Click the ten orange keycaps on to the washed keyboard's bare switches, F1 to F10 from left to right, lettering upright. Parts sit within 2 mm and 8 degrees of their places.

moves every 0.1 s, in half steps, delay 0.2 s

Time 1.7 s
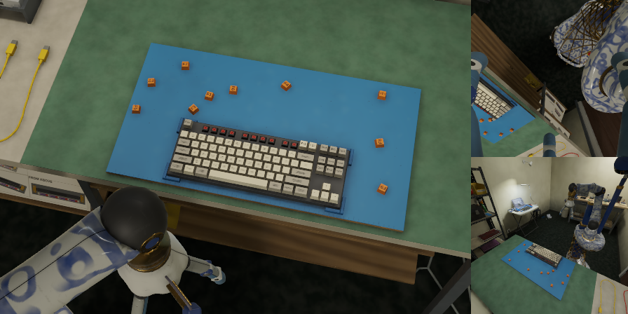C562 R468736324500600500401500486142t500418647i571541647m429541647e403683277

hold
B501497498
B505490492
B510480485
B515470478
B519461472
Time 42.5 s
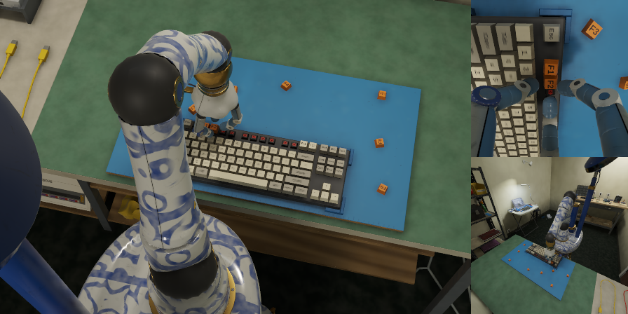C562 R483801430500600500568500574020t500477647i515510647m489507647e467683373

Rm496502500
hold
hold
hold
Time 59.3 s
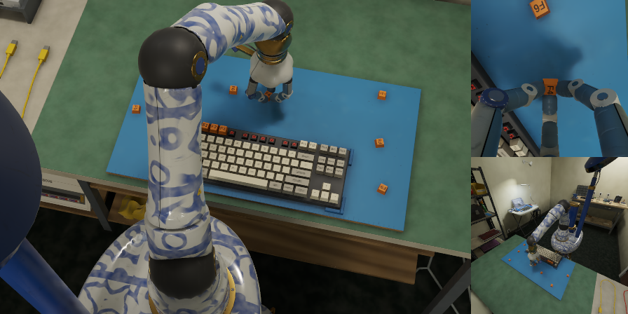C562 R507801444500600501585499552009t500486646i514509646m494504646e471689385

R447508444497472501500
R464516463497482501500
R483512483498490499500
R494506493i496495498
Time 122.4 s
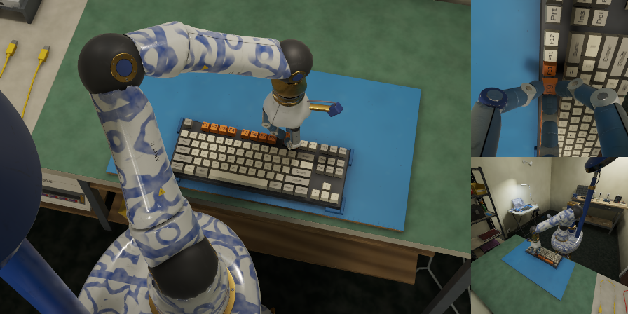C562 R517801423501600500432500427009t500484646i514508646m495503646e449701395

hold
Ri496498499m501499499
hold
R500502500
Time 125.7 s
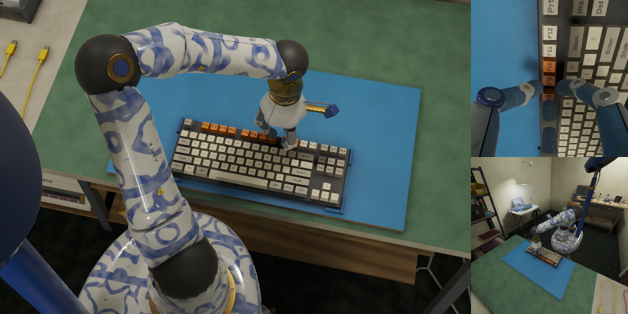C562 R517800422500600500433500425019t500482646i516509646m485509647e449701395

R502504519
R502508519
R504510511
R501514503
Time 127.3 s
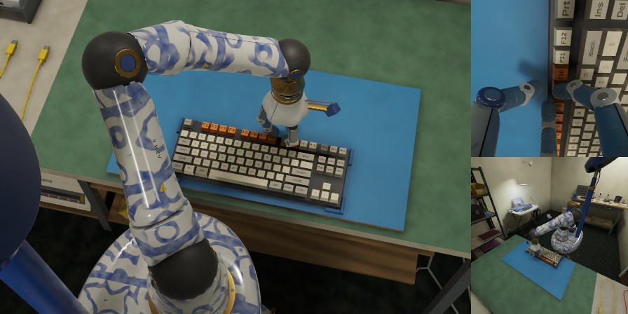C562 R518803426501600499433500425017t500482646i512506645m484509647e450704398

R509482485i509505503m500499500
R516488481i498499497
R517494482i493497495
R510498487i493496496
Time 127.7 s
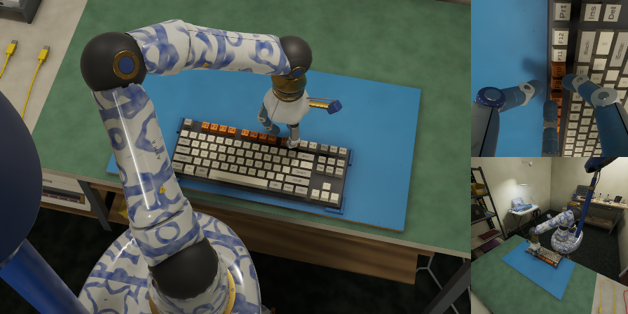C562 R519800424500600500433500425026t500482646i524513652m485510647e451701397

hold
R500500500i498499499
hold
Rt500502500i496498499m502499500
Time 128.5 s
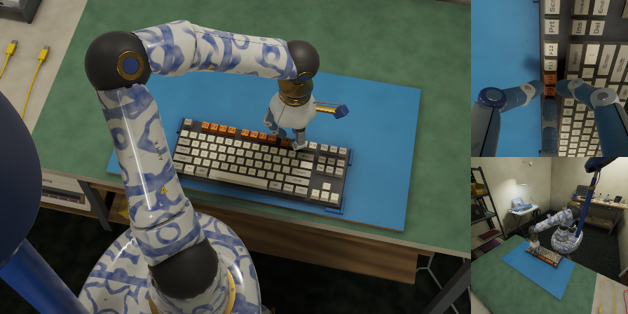C562 R522800422500600500433500425013t500485647i513507647m487508647e453701397

R507508499t500505500i495497500m504497500
R503510499t500505500i495497500m505497500
R500510500t500505500i495497500m505498500
R500510500t500501500i498499499m502499499
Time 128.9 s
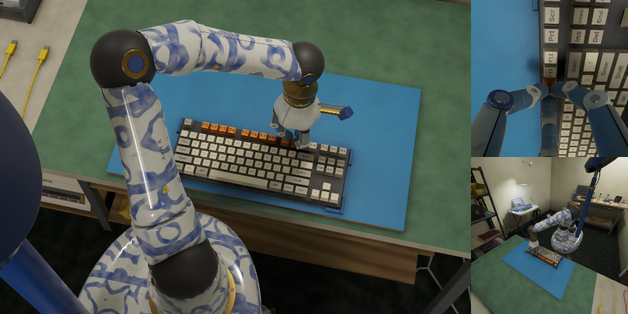C562 R524801421500600500433500425002t500491647i508504647m491505647e455702398

R500508500t500505498i493496497m506497497
Ri493496496m506496496
Rt500507497i491495496m508495496
Rt500508496i490494495m509495495
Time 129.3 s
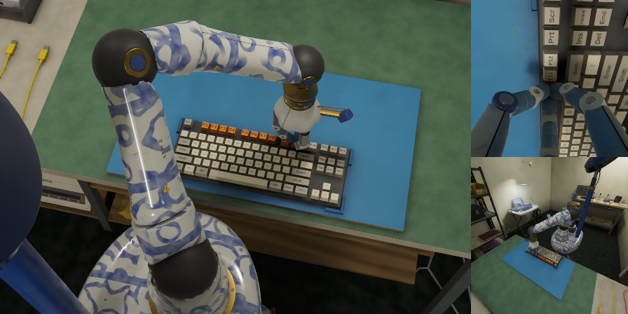C562 R524802421500600500433500425000t500492647i506504647m493504647e455702398

hold
hold
R500502500500502500500
R500502500500508500500m509495495
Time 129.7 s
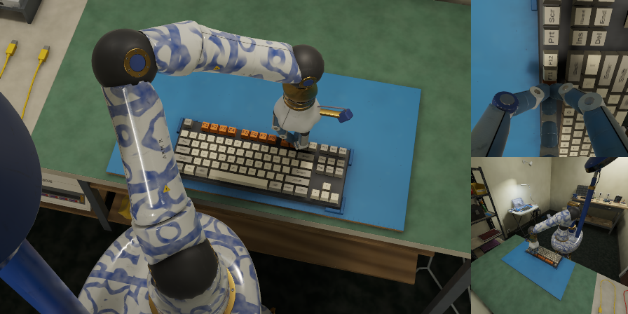C562 R524802421500600500433500425000t500493647i506504647m493504647e455702398

R500502500500512500500
R500502500500512500500t500508496i490494494m510495494
R500502500500510500500t500509496i489493493m511494494
Rt500509495i488493492m512493493
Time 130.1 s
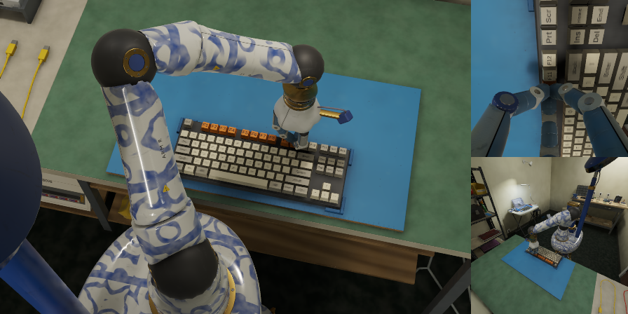C562 R524802421500600500429500430000t500493647i505504647m493504647e454703399

Rt500507496i491494494m509495495
R500496500t500506497i493495496m507496496
R500492500t500509495i489493493m511494493
R500494500t500510495i487492492m513493493
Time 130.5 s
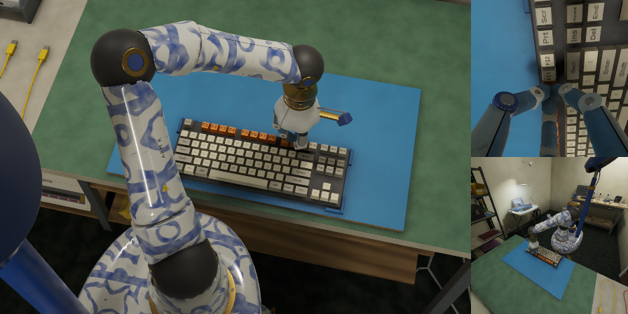C562 R524802421500600500427500432000t500493647i506504647m493503647e454703399

hold
R500498500500502500500
Rm512493492
hold
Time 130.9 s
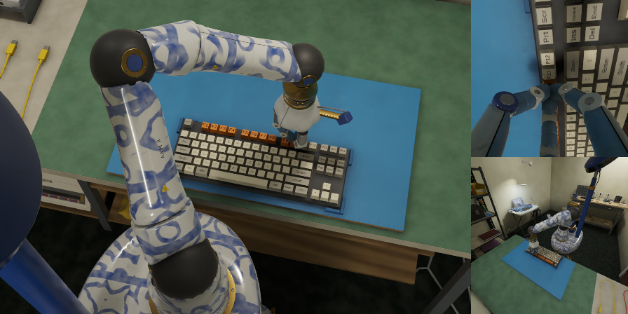C562 R524801421500600500427500432000t500493647i506503647m494503647e454702398

R500500500500498500500t500507496i491494494m509495494
R500496500500494500500t500502497i495498496m504498496
R498490499500490500500t500494499i504503499m496503499
R493492501500488500500t500489500i510506500m491506500
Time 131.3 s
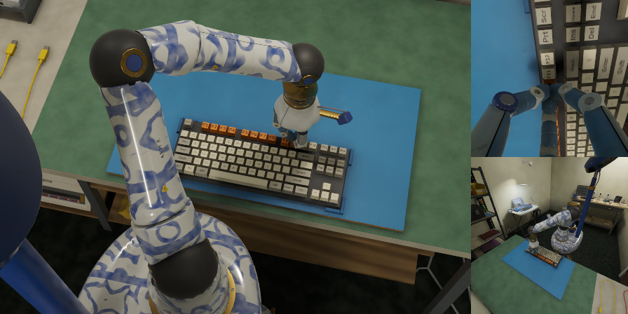C562 R524801421500600500427500432000t500493647i506503647m494503647e454702398

R489496504500488500500e493498497
Re496500500
R498500499i503502500
Ri501500500
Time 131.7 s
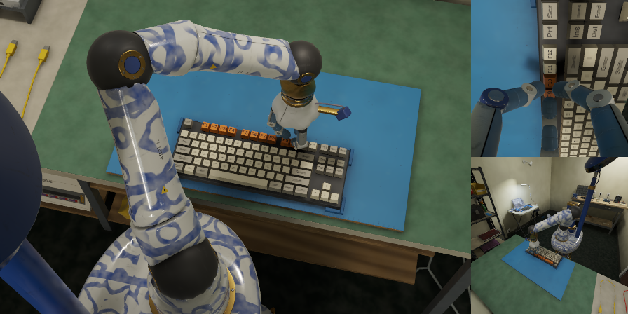C562 R522800422501600500433500426018t500482647i515509647m485509647e453701397

hold
hold
R499500506
R500500515
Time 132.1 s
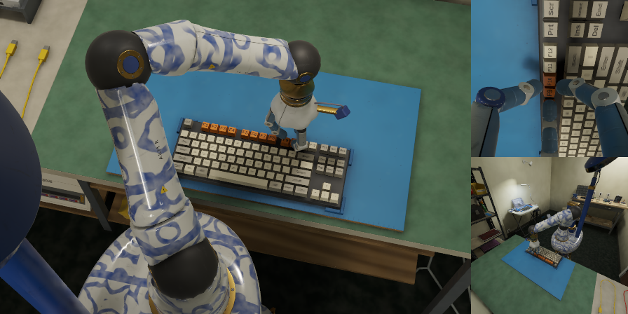C562 R522800422501600500433500426020t500482647i516509647m484509647e453701397

R500504518
R501510516
R502514510
R500516504
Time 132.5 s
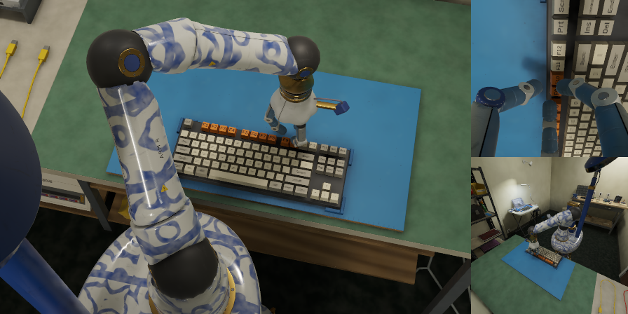C562 R522801425500600500433500426020t500482647i516509647m484509647e453703399

R501516498502498501500
R500516496
R501520498i502501501
R499522502i504502503
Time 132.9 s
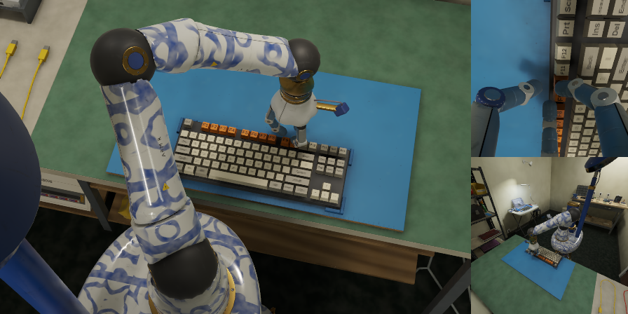C562 R522803425500600500433500425017t500482647i512507644m484509647e454703400

Ri505503504
R496518503i506503506
R497516501i509504507
Ri510505508
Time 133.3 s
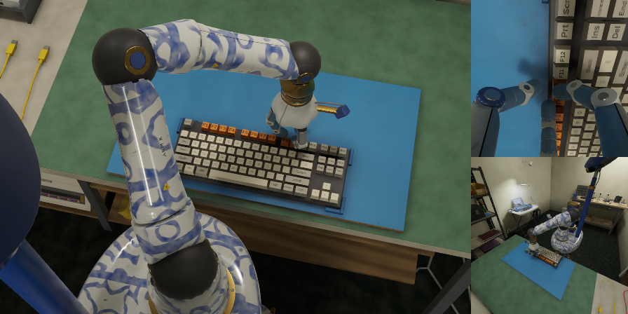C562 R523804425500600500433500425016t500482647i510506642m484507646e454704400

R496514503t500497500i515508508m498505500
R496500503t500491500i522512508m492509500
R499486502t500491500i526514508m489510500
R501486498i526515506m492505500
R499490497500498500500i519511502m497500500
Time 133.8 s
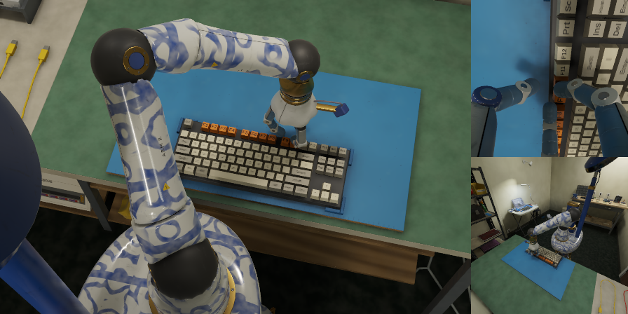C562 R522802425500600500434500425034t500475647i521512647m478514646e454703399

R491482500500484500500i498499498
R481474498500466500500i489494497
R469466496500442500500i488493497
R460462497499420502500e490458445
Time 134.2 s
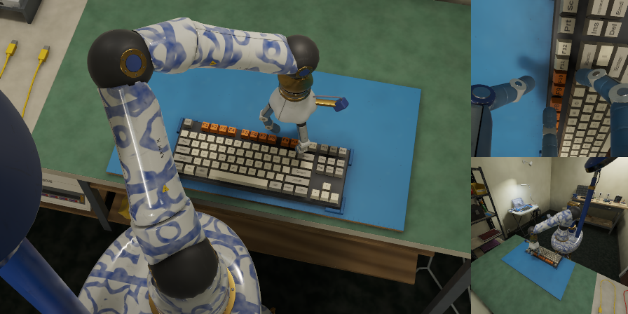C562 R520799425500600500444500417046t500472647i532518648m475514646e453700395

R455460497499410502500
R453460496500406500500
R452460495500406500500i499500500
R452462495499406502500
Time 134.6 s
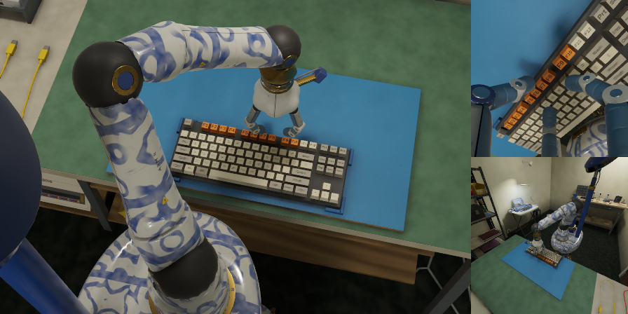C562 R511790424500600500507500400041t500472647i525514647m475514646e452690381

R460466497499416502500
R466470497500430500500
R477480498500456500500
R487490499499478502500
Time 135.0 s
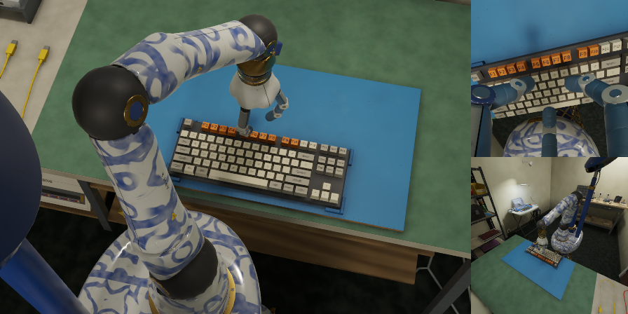C562 R501782423500600501566500425040t500472647i524514647m475514646e457682365

hold
hold
hold
hold
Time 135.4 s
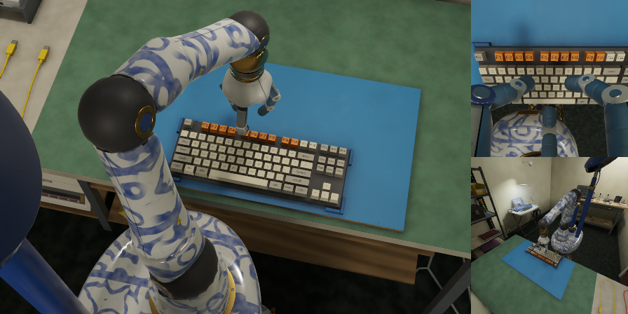C562 R500781423500600500573500432040t500472647i524514647m475514646e459681363

hold
hold
hold
hold
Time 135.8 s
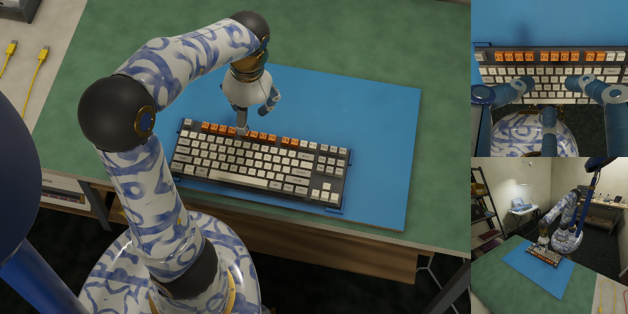C562 R500781423500600500573500431040t500472647i524514647m475514646e459681363

hold
hold
hold
hold
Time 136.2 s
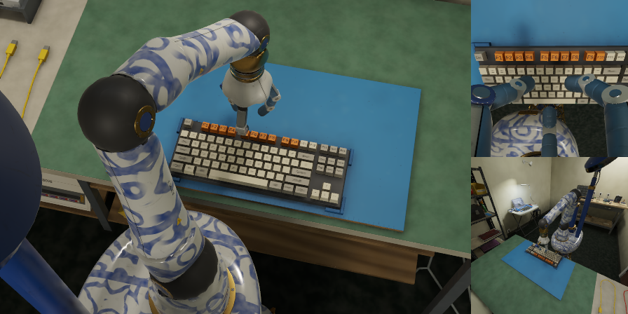C562 R500781423500600500573500431040t500472647i524514647m475514646e459681363

done
